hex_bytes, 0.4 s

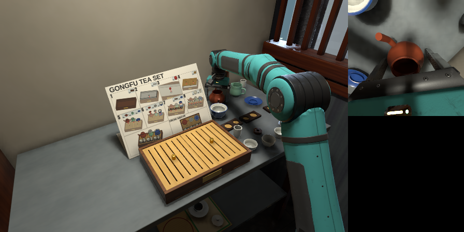R 200 599 1020, 0 100 0, -93 0 38, 102. Camera 1425, -3 57 82, 100 6 0

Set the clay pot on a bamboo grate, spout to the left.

8077FB83C800800800122
